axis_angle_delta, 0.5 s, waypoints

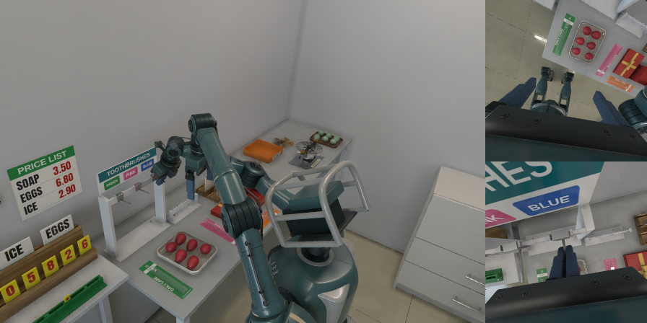R 689 -204 269, 42 -8 -90, -18 -98 0, 3. L 415 -43 437, 0 0 -100, 0 -100 0, 110. Base. Camera -9 734 1040, 31 -81 -50, -92 -39 8

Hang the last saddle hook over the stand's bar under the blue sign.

right position: 0.0 0.1 -0.4; gripper: 0.0
left position: 0.0 0.0 0.0
base: 0.0 0.0 0.0
